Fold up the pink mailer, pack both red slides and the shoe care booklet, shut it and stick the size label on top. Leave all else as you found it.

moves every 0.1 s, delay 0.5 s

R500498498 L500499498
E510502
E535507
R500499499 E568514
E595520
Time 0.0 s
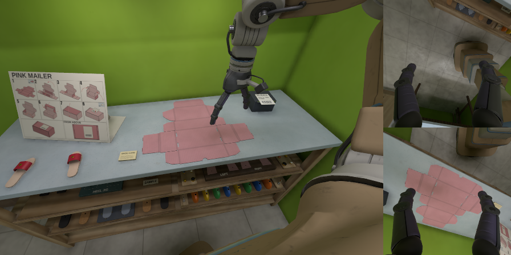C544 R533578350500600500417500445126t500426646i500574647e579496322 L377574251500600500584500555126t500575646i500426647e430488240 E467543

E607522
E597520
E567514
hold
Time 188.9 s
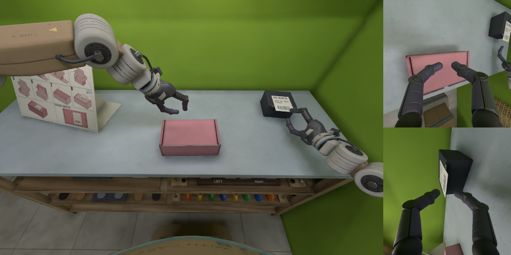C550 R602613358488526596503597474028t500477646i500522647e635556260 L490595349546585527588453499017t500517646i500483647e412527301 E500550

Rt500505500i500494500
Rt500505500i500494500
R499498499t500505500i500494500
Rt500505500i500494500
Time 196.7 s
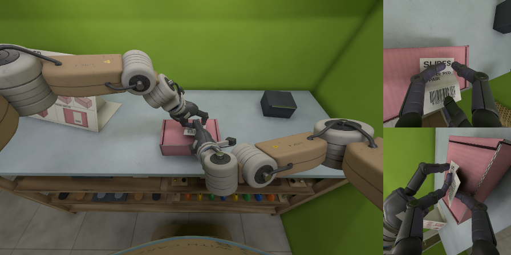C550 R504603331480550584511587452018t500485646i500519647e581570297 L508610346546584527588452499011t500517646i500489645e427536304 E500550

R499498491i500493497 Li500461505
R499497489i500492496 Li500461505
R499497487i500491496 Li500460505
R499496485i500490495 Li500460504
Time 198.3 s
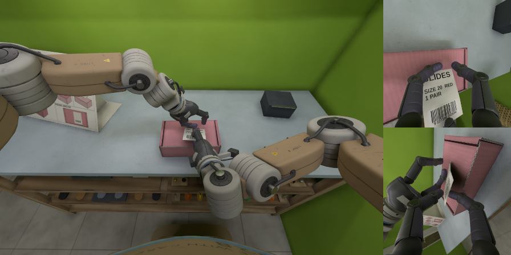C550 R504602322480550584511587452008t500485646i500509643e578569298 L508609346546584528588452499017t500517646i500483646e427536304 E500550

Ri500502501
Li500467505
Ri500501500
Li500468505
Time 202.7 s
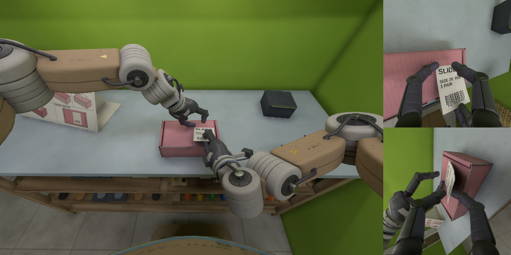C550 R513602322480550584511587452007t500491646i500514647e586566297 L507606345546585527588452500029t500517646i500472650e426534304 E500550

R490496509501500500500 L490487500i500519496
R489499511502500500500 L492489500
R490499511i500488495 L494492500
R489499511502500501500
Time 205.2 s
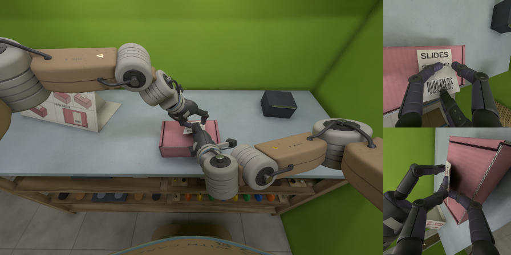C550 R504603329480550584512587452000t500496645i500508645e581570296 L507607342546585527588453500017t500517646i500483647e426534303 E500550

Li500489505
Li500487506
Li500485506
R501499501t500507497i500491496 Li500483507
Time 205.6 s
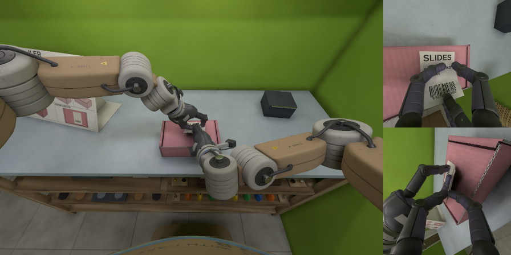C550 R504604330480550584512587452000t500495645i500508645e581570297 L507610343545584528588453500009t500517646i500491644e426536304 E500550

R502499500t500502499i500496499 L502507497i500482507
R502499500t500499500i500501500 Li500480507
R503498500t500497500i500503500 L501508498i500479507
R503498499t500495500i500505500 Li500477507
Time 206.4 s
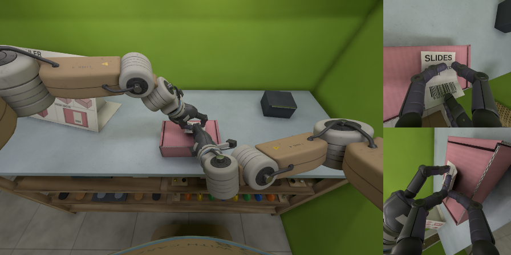C550 R504604330480550584512587451000t500494645i500509645e582570297 L507610343546585528588453500008t500517646i500492644e426537304 E500550

R501492489 Li500468508
R500492488i500495498 Li500466508
R500494489i500492496 Li500464508
Ri500490495 Li500464507
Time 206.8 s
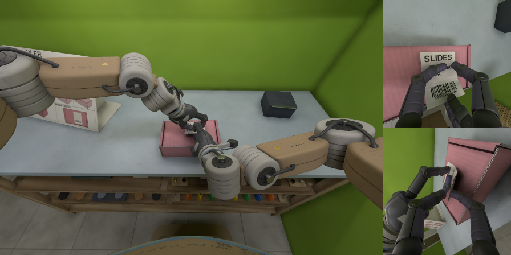C550 R505604330480550584512587452007t500489645i500513645e582570297 L507611343546584528588452500008t500517646i500492643e426537304 E500550

Ri500488494 Li500462507
Ri500488494 Li500461507
R499497495i500487494 Li500460507
R500497495t500497500i500496499 L499510498
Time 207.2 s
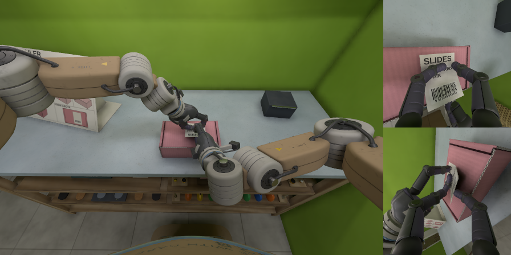C550 R505602327480550585512587452016t500489645i500522649e581569296 L507610343546584528588452500009t500517646i500491644e426537304 E500550

R500498495500501500500t500496500i500502502 L499511497499501501500i500460506
R500497495i500505504 Li500459506
R500496495
R499497496t500499501i500503502 Li500458506
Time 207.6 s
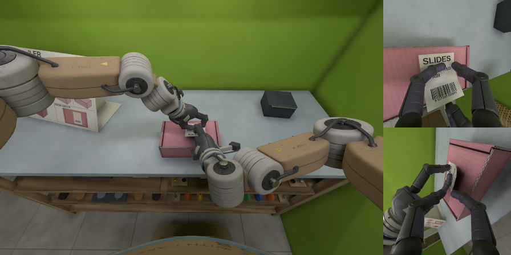C550 R505601326480550584512587452006t500489645i500512644e581569297 L507610343546584528588452500011t500517646i500489645e426537304 E500550

R499498497 Li500458505
Ri500501500 Li500457505
Li500456505
hold
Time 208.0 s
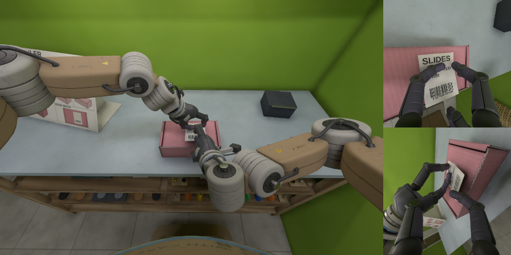C550 R505600324480550585511587452011t500485645i500513646e580570297 L507610343546584528588452499011t500517646i500489645e426537304 E500550

R505499500t500488500i500512500e505497501 L498511498
R513499500t500484500i500516500e513494501 L498508498i500456505
R521499501e522493499 L498503497i500456504
R527499502e528492497 L497497497i500456504
R529498503500501500500e530491496 L496493498500500500500
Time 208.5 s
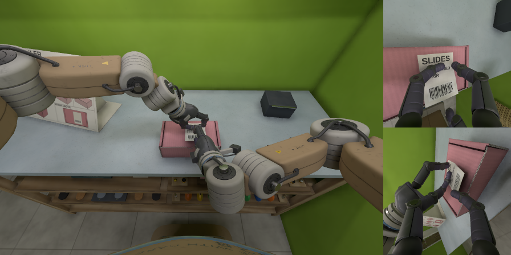C550 R505600323480550585511587452013t500485646i500515647e579570297 L507610343546584528588452499012t500517646i500488645e426536304 E500550

R529497505500503500500e530492494 L496492500i500466502
R528496508500505500500e527494493 L497493505i500473501
R527496510500506500500e524495492 L497496511i500482500
R527495512500506500500e523497491 L498503510i500492500
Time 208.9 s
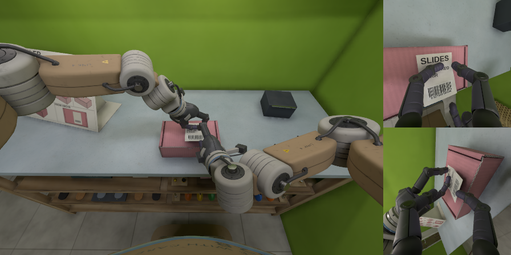C550 R510600323480550585511587452040t500471646i500528647e584568297 L508609343546585527588452499016t500517646i500484647e426536304 E500550

R527495513500507500500e521498490 L499510504i500504501
R527495513500508500500e518500490 L499516499i500509501
R527495514500508499500e517500490 L501521499i500511501
R523495512500507499500 L501517498i500507500
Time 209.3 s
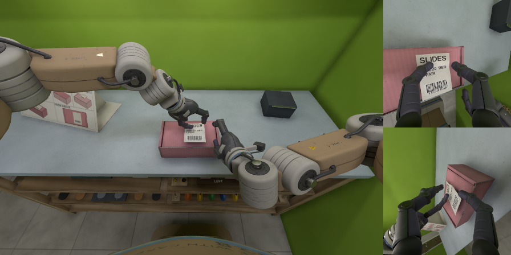C550 R522599326483550585509587451045t500469646i500531647e596564295 L507605343546584527588452499040t500517646i500461650e426533304 E500550

R517496509500505500500 L502509498i500500502
R510498504 L501498497
R504498501501501500500 L501488496
L500486486
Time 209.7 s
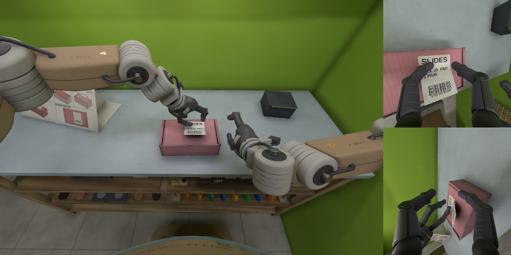C550 R534598332492550586504587450045t500469646i500531647e606563291 L507606347545585528588453499032t500517646i500469649e427534304 E500550

L499490470i500501500
L499498469i500504498
L498507482i500505498
L499513494
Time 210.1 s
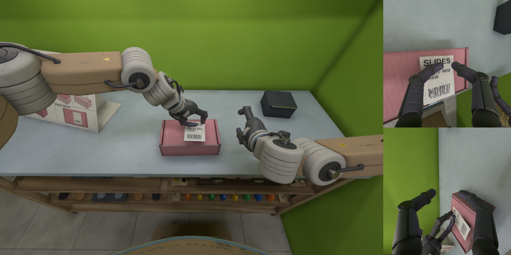C550 R542597336498551586501586449045t500469646i500531647e610563287 L507609346545585527588453499016t500517646i500484647e427535304 E500550

L500515498i500502499
L500510498
L499502498
L500493498i500493503
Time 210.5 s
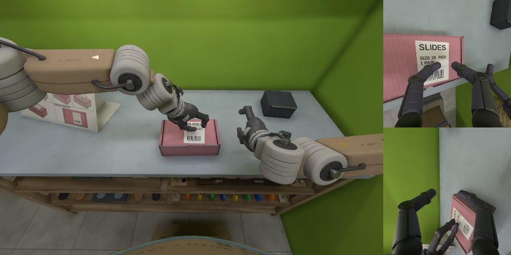C550 R542596336498550587501587450045t500469646i500531647e610563288 L507605337546584528588452499020t500517646i500480649e424534303 E500550

L500484498i500492503
L500483493
L499490485i500499500
L499499485i500501500
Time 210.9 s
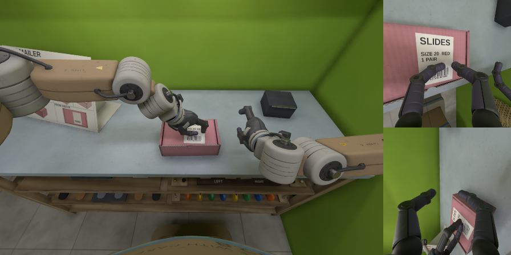C550 R542596336498550587501587450045t500469646i500531647e610563288 L507610336546584528588452499011t500517646i500489644e424537303 E500550

L499507491
L499513496
L499514498
L499509499
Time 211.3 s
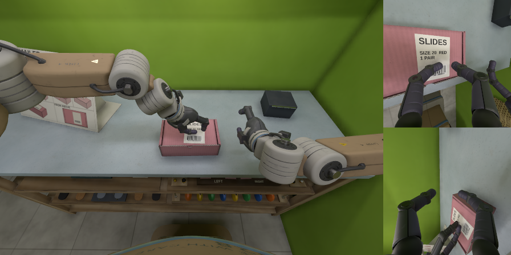C550 R542596336498550587501587450045t500469646i500531647e610563287 L507606335546585527588452499018t500517646i500483647e423534303 E500550

L499502499
L500494498i500495502
L500485498i500494502
L500483493
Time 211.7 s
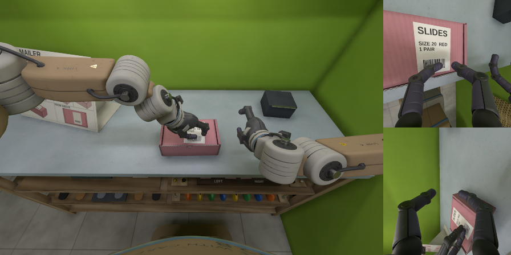C550 R542596336498550587501587450045t500469646i500531647e610563288 L507609331546585527588452499017t500517646i500483647e422536303 E500550

L499489486i500499500e499491499
L499498486
L499507492i500501500
L500513496
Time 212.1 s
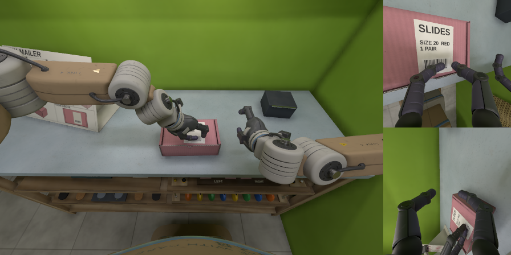C550 R542596336498550587501587450045t500469646i500531647e610563288 L507610331546585527588453499014t500517646i500486646e423536303 E500550

L499515498
L499510499
L499501498
L500492498i500494502
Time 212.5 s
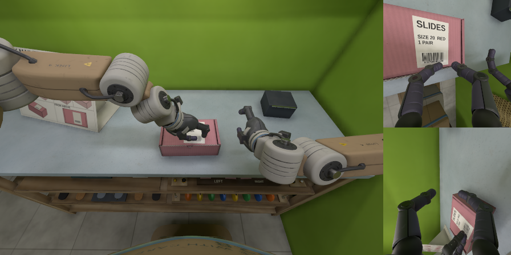C550 R542596336498550587501587450045t500469646i500531647e610563288 L507606327546584527588452499017t500517646i500483647e422533303 E500550

L500484498i500493502
L500476499i500497501
L499472500
L499477500i500501500
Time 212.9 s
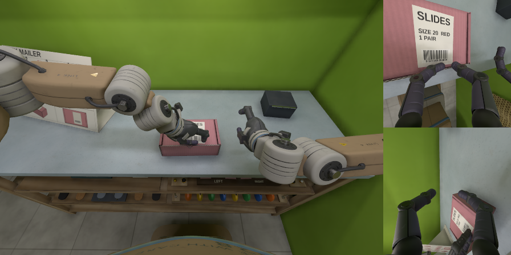C550 R542596336498550587501587450045t500469646i500531647e610563288 L507611326546585527588452499011t500517646i500489645e422536303 E500550

L499488500
hold
hold
hold
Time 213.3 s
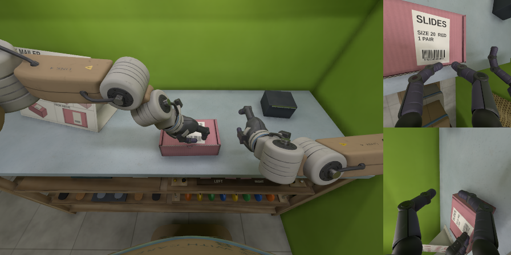C550 R542596336498550587501587450045t500469646i500531647e610563287 L507605326546585527588452499017t500517646i500483647e422533303 E500550

hold
hold
R499498498
hold
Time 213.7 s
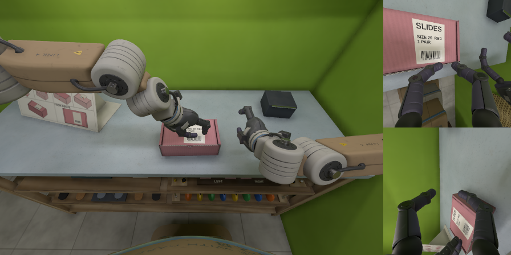C550 R542596336498550587501587450045t500469646i500531647e610563288 L507600326546585527588452499017t500517646i500484647e422529303 E500550

R499499498
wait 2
R500496501 L492488500t500506500i500493500
R502494504 L484476502t500514500i500486500
R504492507 L472470503
R505490510 L463470504
R505489511 L455474505
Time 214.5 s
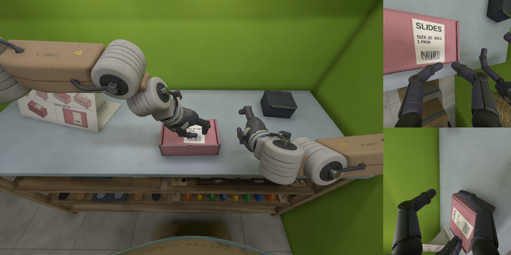C550 R542596335498550587501587450045t500469646i500531647e610563288 L507600326546585527588452499017t500517646i500484647e422529303 E500550

R504489510 L454480504
R503491507 L462486503
R503494505 L473490502
R502496502 L486494500
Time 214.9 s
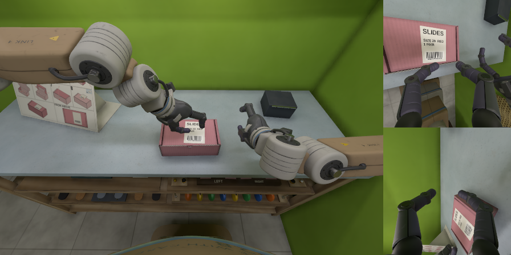C550 R543594337498550586501587450045t500469646i500531647e611564286 L500592327546584527588452499038t500528646i500473647e415524301 E500550

hold
hold
R500499499
hold
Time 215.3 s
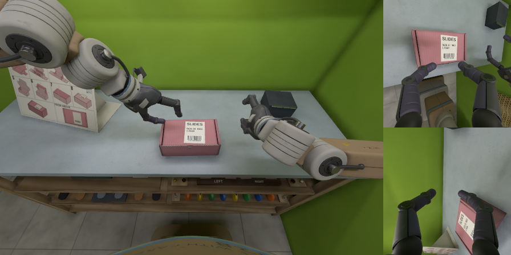C550 R545591342498551586501586449045t500469646i500531647e612568284 L483583330546584528588452499044t500531646i500470647e399521294 E500550

hold
hold
hold
hold
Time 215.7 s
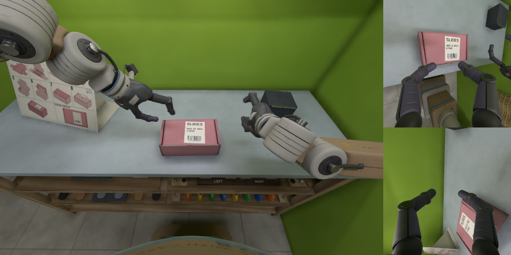C550 R546590343498550587501587450045t500469646i500531647e612569283 L479582330546584527588452499044t500531646i500470647e396521293 E500550

hold
hold
hold
hold
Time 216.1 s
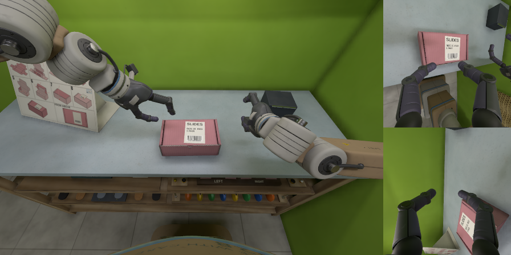C550 R546590343498550587501587450045t500469646i500531647e612569283 L479582330546585527588452499044t500531646i500470647e396521293 E500550

hold
hold
hold
hold
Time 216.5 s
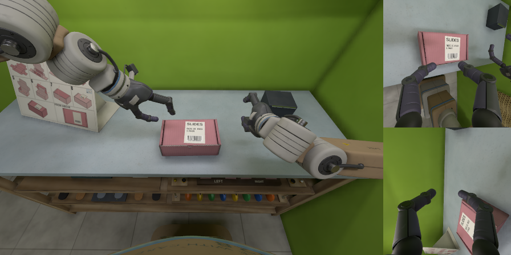C550 R546590343498550587501587450045t500469646i500531647e612569283 L479582330546585527588452499044t500531646i500470647e396521293 E500550

done
